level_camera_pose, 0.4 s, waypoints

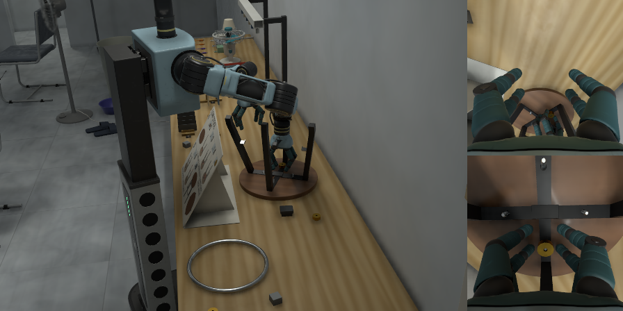R 131 983 1809, -4 99 -9, -93 0 36, 35, tips 18 -25 131, 19 25 131, -19 25 131, -19 -26 131. L 15 881 2004, 0 100 0, 89 0 46, 70, tips 18 43 131, 19 -43 131, -19 -43 131, -19 43 131. Base. Camera 1025, -2 46 89, 100 5 0
R533746702496599491407500536035t500500500i500500500m500500500r500500500 L504720751500600500589500546070t500500500i500500500m500500500r500500500 B500500500

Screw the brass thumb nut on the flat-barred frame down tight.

R532745701498600495406500535051t500492500i500508500m500508500r500493500 L505721749507600497594495534060t500495500i500505500m500505500r500495500
